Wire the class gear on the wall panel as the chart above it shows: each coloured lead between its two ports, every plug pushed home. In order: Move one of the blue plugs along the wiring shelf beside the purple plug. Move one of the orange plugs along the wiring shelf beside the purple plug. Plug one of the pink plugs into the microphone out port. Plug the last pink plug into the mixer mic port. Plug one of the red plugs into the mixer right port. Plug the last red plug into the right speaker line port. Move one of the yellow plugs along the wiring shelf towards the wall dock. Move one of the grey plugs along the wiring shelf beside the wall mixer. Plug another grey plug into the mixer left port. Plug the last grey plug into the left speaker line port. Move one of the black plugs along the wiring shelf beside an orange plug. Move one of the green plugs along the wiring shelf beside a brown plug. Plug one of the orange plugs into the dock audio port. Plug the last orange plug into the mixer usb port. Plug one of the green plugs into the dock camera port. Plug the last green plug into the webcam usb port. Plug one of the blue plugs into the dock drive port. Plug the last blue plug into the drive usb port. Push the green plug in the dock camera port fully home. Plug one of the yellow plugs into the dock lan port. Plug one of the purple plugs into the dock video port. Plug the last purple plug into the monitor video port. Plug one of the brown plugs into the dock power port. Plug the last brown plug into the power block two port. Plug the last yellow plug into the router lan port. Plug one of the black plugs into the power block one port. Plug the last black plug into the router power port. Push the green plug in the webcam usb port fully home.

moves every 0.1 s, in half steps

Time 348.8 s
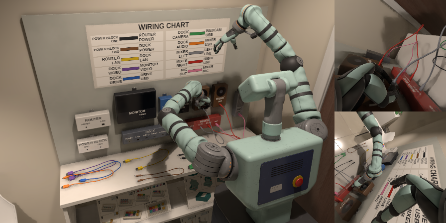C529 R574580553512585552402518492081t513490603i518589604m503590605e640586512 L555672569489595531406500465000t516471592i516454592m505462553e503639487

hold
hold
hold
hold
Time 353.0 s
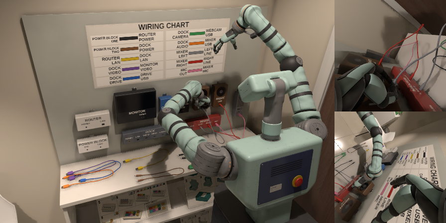C529 R574580554512585552402518492081t513490603i518589604m503590605e640586512 L555672570489594531407500464002t515472592i516452592m505462553e503639486

L504500485t500504500i499494500m500501502
L504500485t500502499i500496499m500501505
L504500485t499500499m500502506
L503500486m500501506
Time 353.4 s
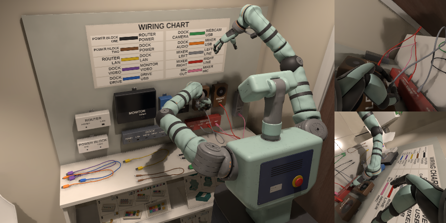C529 R574580553512585552402518492081t513490603i518589604m503590605e640586512 L556673567489594531407500464007t515475591i515447591m505463557e501640485

L502498492i499500500m500500505
hold
hold
L503498498500502500500
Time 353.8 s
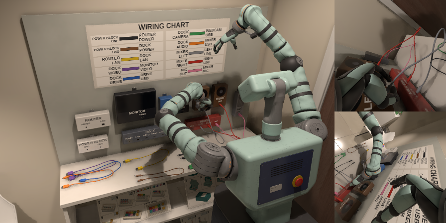C529 R574580553512585552402518492081t513490603i518589604m503590605e640586512 L556673566489594531407500464006t515474591i515447591m505464562e500640485

L505500497
L502500496
hold
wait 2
Lt500496500i501505500
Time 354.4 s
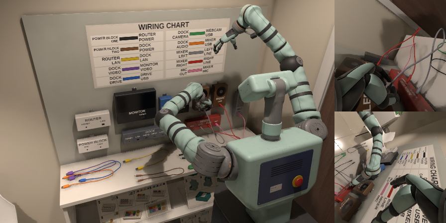C529 R574580553512585552402518492081t513490603i518589604m503590605e640586512 L556674566489594531406500465006t515474591i515447591m505463562e500640485

hold
Lt500496500
Lt500497500i500505500
Li500505500
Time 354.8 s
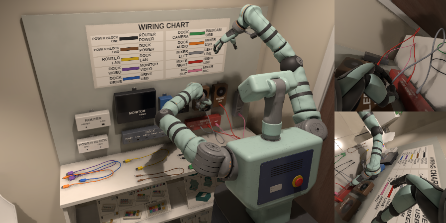C529 R574580553512585552402518492081t513490603i518589604m503590605e640586512 L556674566489595531406500465000t515470591i516452592m505463562e500640485

Lt500497500i500505500
Lt500500499i500501499
Lt501492495i502508495m500500499
Lt502485491i503514490m500500497
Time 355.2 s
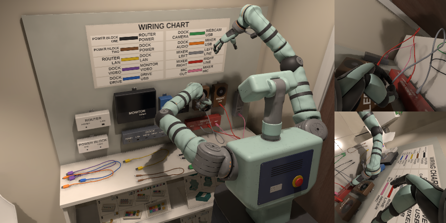C529 R574580553512585552402518492081t513490603i518589604m503590605e640586512 L556674566489594531406500465000t515470591i516454592m506463562e500640485

Lt503481488i504518487
Lt502483490i502515489m500500497
Lt501488493i502511493m500500497
Lt500492496i501508496
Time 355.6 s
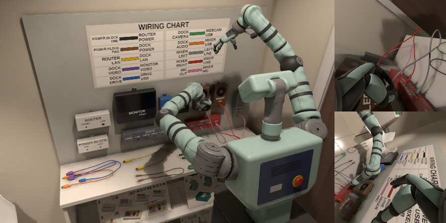C529 R574580553512585552402518492081t513490603i518589604m503590605e640586512 L557674566489594531406500465000t515468590i516456591m506463558e500640485

Lt501492496m500500497
hold
Lm500500498
L499494498m500500498
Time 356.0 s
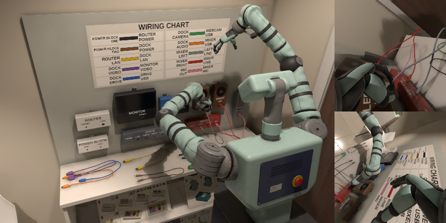C529 R574580554512585552402518492081t513490603i518589604m503590605e640586512 L556674566489595531406500465000t516469590i519456591m506463555e500640485

L498492501
L498494504m500499498
L497496507t500490495i499509495
L496498508t500488493i499510493
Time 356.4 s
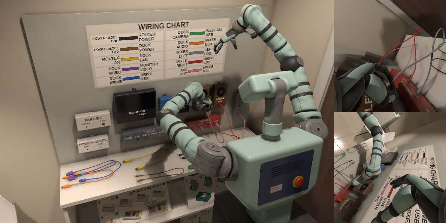C529 R574580553512585552402518492081t513490603i518589604m503590605e640586512 L556673566489594531406500465000t516469590i518456591m506463553e501640485

L492498510t501486492i500513492
L491500511t502484490i503514490
L490500514t502483489i504515489
L490498517t502482489i503516488
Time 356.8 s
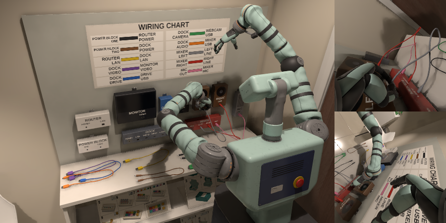C529 R574579553512585552402518492081t513490603i518589604m503590605e639586512 L556673567489594531406500466000t516468589i516456590m506462553e502640486

L490498517
Li503516490
L498500504500500500500
L497500502
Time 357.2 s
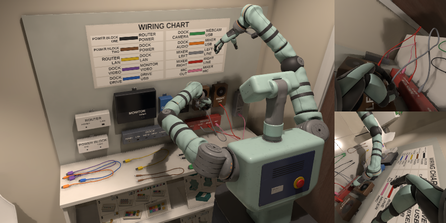C529 R574579552512585552402518492081t513490603i518589604m503590605e639586512 L556673567489594531406500466000t516468589i516456590m506462553e502641486

hold
Li503516489
hold
hold
